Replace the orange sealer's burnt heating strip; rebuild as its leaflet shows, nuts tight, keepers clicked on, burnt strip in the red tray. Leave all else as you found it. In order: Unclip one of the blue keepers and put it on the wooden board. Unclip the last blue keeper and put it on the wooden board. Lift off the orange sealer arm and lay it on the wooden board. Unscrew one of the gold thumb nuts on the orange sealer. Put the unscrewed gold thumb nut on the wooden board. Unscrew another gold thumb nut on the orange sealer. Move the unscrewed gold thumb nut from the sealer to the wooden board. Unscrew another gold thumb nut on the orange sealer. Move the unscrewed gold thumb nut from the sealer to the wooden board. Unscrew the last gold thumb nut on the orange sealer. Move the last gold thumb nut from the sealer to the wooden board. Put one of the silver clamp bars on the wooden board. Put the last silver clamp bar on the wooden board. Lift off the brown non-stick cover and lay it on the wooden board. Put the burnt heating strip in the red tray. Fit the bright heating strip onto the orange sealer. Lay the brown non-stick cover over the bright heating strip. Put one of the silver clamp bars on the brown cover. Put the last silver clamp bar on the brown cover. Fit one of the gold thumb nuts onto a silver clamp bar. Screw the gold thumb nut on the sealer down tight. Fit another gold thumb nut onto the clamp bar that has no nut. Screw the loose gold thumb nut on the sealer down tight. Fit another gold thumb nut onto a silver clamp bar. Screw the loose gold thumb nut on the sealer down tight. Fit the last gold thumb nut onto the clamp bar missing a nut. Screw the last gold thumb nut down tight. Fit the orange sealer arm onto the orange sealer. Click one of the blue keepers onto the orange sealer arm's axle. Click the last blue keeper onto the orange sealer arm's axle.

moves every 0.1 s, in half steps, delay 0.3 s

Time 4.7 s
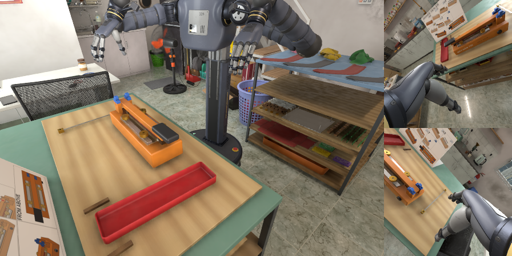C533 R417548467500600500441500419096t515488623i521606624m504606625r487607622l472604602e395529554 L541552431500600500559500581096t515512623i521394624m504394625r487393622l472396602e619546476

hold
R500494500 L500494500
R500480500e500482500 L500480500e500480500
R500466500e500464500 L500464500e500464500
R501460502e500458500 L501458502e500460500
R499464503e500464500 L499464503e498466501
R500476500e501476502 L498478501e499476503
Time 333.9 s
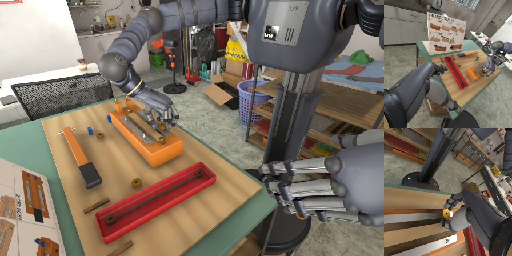C533 R474585390501600499598500522028t515525624i524568625m506568625r490540566l479539560e463517455 L538546304481557580592482535096t515512623i521394624m504394625r487393622l472396602e627549319

hold
R500500500
Rt500502500m500499500
Rt500505500i500497500m500496500
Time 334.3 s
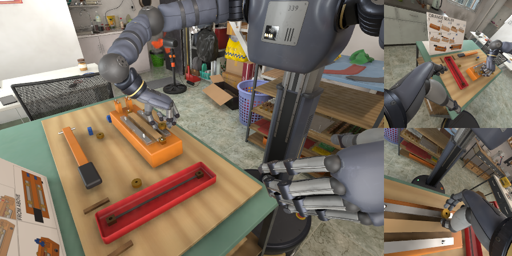C533 R474585391500600500595500530028t515525624i524568625m506568625r490540566l479539560e463517453 L538546304481557580592482535096t515512623i521394624m504394625r487393622l472396602e627549319

hold
R498500501498504501500t500501500i500497500m500496500
R500500500500506500500t500499500i500497501m500496501
R501500502500516500500i500501501m500499501e496494514
R500500500500532500500t501505499i500500499m500499499
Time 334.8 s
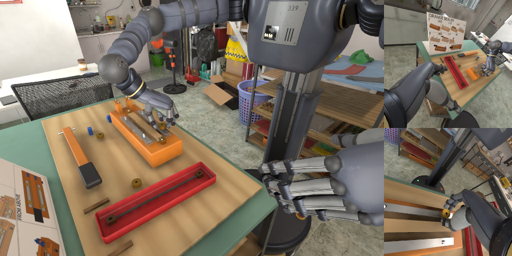C533 R474585390500600500595500530022t515528624i524566625m506565625r490540566l479539560e463517454 L538546304481557580592482535096t515512623i521394624m504394625r487393622l472396602e627549319

R498500501500560500500t501509498i500499499m500499498r500500497l500500498
R499500503500586500500i500497499m500498499e485496577
R501500502500600500500t502508499m500497500r500500497l501500497
R501498502498604501500t503508498i499496499m500496499r500500497
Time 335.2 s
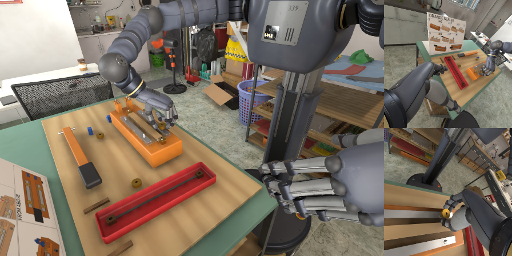C533 R474585390500600500599500510021t515528624i524565625m506563625r490540566l479539560e462517460 L538546304481557580592482535096t515512623i521394624m504394625r487393622l472396602e627549319

R502498504498602501500t503510498l501501497e496480586
R501500502498598501500t503511497i499495499m500495498r500500497e500460571
R503500501497584499500t503512497m500494498r500500497l500500498e500450543 Le503498501
R503498501497566499500i499494499l500500498
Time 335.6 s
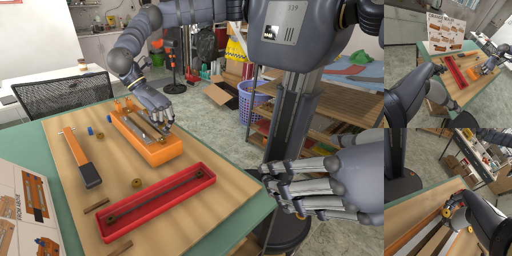C533 R474585390499600501580501439019t514530624i524565625m506563625r490540562l479539556e460514479 L538546304481557580592482535096t515512623i521394624m504394625r487393622l472396602e627548319

R503498501500556500500r500501497l500500498
R504500500500552500500l500501498e501478511
R504500500500550500500
R503500501500552500500
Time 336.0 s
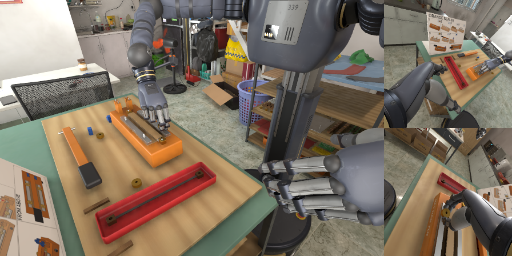C533 R474585391500600500532501405018t514530624i524564625m507563625r490540559l479540553e460504485 L538546304481557580592482535096t515512623i521394624m504394625r487393622l472396602e627548319

R503500501500554500500t504513497r500501499l500501499
R504500500498554501500
R504500500501566502500
R504500498501582502500t505513496r499502499
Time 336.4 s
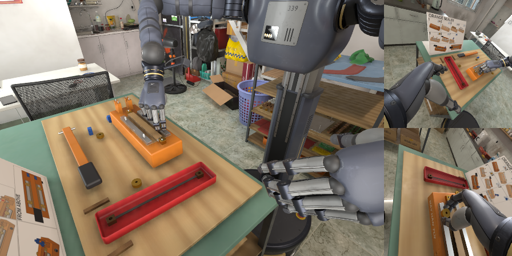C533 R474585391500600501493501400018t513530624i523564625m506563625r490541557l479541552e460505487 L538546304481557580592482535096t515512623i521394624m504394625r487393622l472396602e627548318

R503500496498594501500
R503498496498600501500e500534425
R503498496501604502500
R502500495501604502500e511532399
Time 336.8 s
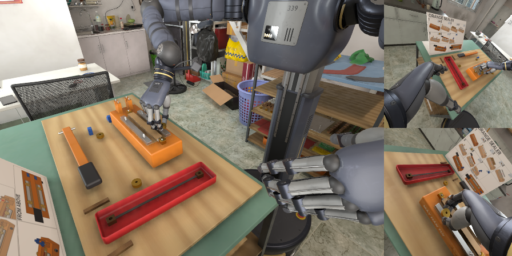C533 R474585391500600500442501419018t514530624i523564625m507563625r490543556l478541551e460514482 L538546304481557580592482535096t515512623i521394624m504394625r487393622l472396602e627548318

R500498496501604502500
R501498497501604502500e519512405
R501500497503606501500e520478403
R500500496503606501500e521454409
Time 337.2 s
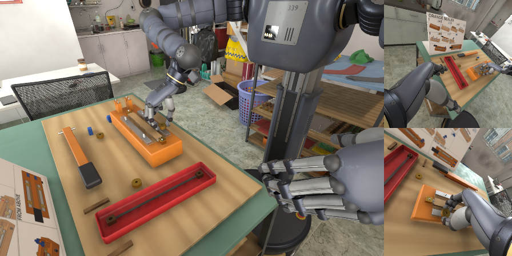C533 R474585391501600499401500484018t514530624i523564625m506562625r490543556l478542551e462522463 L538546304481557580592482535096t515512623i521394624m504394625r487393622l472396602e627548319

R498498496501596502500e523454424
R498498496501584502500
R496498497500576500500
R496498497500554500500e509536491
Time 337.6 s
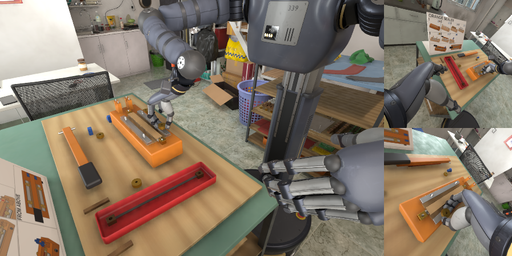C533 R475585391500600500419500559018t515530624i523564625m506562625r490543556l478542551e466514445 L538546304481557580592482535096t515512623i521394624m504394625r487393622l472396602e627548319

hold
R497498499500504500500
hold
Rt503511497
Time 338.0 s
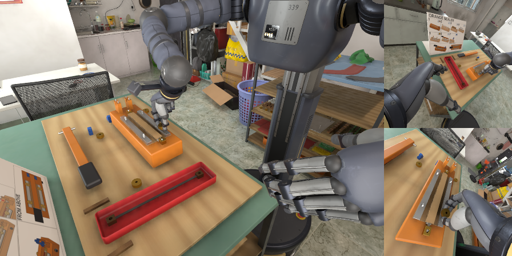C533 R475585391500600500454500589018t514530624i523564625m506562625r490543556l478542551e468520442 L538546304481557580592482535096t515512623i521394624m504394625r487393622l472396602e627549318

Rt501505499i500497499m500498499
R497498499500496500500t499500500i500501500m500501500
R497498499500466500500t500499500i500502500m500502500e494478506
R497498499501426502500t500497500i500503500m500503500
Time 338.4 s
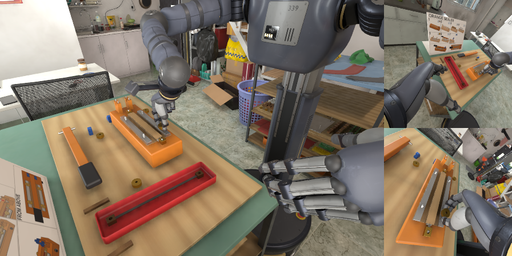C533 R475585391500600500454500589018t514530624i524564625m506563625r490543556l478542551e468520442 L538546304481557580592482535096t515512623i521394624m504394625r487393622l472396602e627548318

R498498501501404502500t500497500i500503500m500503500
R498498501500398500500e479462545
R500500500500396500500m500502500
R501500502500396500500e480462563
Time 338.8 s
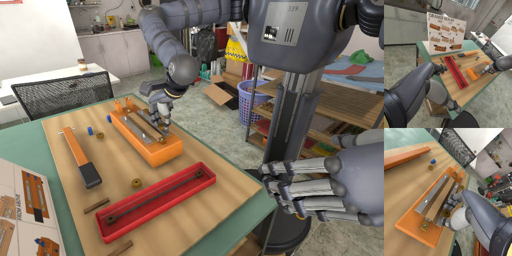C533 R474585390499600500419500558025t514527624i524568625m506566625r490543556l478542551e466514446 L538546304481557580592482535096t515512623i521394624m504394625r487393622l472396602e627549318

R501500502500398500500t501500500r500499502l500499501
R500500500500398500500r500498504l500499504e482466585
R500500500500398500500r501497505l500499503
R500498500499398498500r500499506l501499505
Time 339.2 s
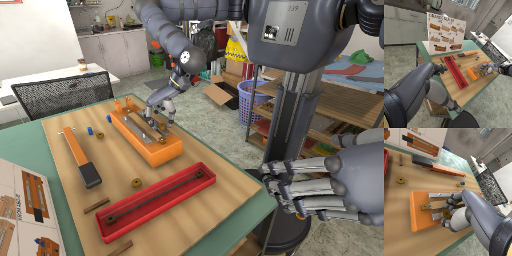C533 R474585390499600500402500482027t514526624i524569626m506568625r490543556l478541551e461506459 L538546304481557580592482535096t515512623i521394624m504394625r487393622l472396602e627548318

R499500503499396498500l501499504e500468580
R498500501499396498500t500499500r500500504l501499504
R497498499499420498500
R496496497497454499500r500500502l500500502
